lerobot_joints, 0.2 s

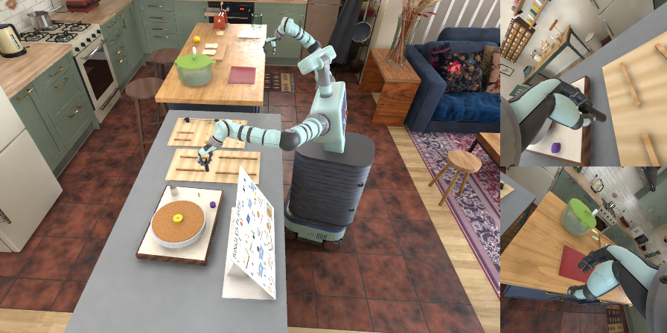R joints 114 91 -50 103 136 -130 96, 497 -328 325, 0 -1 -100, 98 -20 0, 37, tips 13 14 105, 20 64 106, 5 64 106. L joints 127 102 -113 87 100 -74 76, 558 563 129, 0 0 -100, -75 -67 0, 12, tips 13 -26 104, 20 -50 106, 6 -50 105. Torso joints 143. Base. Camera 42 1523 1089, 22 -70 -68, -95 -30 1
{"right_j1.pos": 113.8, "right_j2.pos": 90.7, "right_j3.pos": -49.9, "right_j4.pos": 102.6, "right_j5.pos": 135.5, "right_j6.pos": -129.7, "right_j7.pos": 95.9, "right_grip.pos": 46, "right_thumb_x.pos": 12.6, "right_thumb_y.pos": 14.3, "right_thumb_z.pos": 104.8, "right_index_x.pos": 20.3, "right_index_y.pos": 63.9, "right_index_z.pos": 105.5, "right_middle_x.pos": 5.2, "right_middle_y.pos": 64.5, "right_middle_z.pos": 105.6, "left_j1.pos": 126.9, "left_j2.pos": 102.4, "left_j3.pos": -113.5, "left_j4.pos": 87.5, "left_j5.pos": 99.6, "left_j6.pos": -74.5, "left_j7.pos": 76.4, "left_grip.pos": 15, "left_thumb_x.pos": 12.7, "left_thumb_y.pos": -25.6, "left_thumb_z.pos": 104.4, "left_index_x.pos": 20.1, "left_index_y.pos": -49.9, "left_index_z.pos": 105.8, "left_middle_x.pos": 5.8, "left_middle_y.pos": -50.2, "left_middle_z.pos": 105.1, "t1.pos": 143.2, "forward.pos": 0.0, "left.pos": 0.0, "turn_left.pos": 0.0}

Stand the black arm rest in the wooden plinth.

{"right_j1.pos": 113.8, "right_j2.pos": 90.6, "right_j3.pos": -49.9, "right_j4.pos": 102.5, "right_j5.pos": 135.5, "right_j6.pos": -129.7, "right_j7.pos": 96.0, "right_grip.pos": 47, "right_thumb_x.pos": 12.8, "right_thumb_y.pos": 14.7, "right_thumb_z.pos": 104.8, "right_index_x.pos": 20.3, "right_index_y.pos": 63.9, "right_index_z.pos": 105.5, "right_middle_x.pos": 5.2, "right_middle_y.pos": 64.6, "right_middle_z.pos": 105.6, "left_j1.pos": 123.4, "left_j2.pos": 103.2, "left_j3.pos": -112.3, "left_j4.pos": 78.4, "left_j5.pos": 102.4, "left_j6.pos": -69.6, "left_j7.pos": 64.4, "left_grip.pos": 0, "left_thumb_x.pos": 12.9, "left_thumb_y.pos": -32.3, "left_thumb_z.pos": 103.0, "left_index_x.pos": 19.6, "left_index_y.pos": -46.1, "left_index_z.pos": 104.1, "left_middle_x.pos": 5.6, "left_middle_y.pos": -47.7, "left_middle_z.pos": 104.0, "t1.pos": 143.2, "forward.pos": 0.0, "left.pos": 0.0, "turn_left.pos": 0.0}
